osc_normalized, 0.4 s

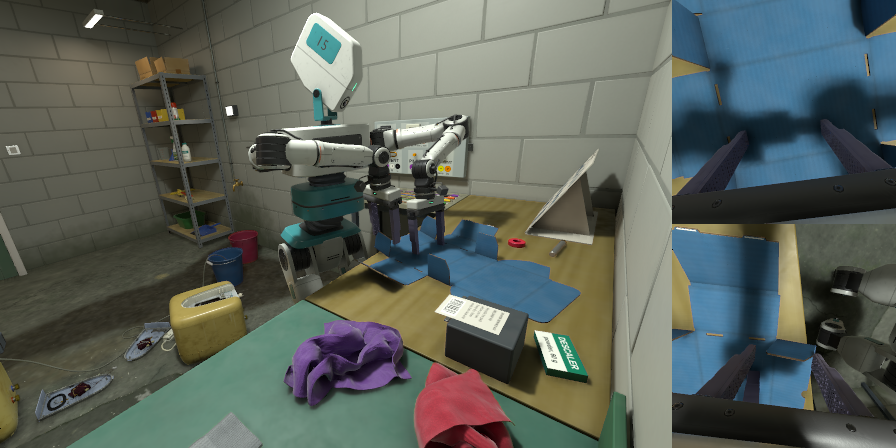R 372 25 78, -3 14 -99, -100 -3 2, 85. L 418 172 17, 14 0 -99, 3 -100 1, 110. Base. Camera 1090 -553 437, -83 46 -32, 50 86 -6

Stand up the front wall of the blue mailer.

[0.000, 0.000, 0.000, 0.000, 0.000, 0.000, -0.33, 0.000, 0.000, 0.000, 0.000, 0.000, 0.000, -0.72, 0.002, -0.001, 0.000]
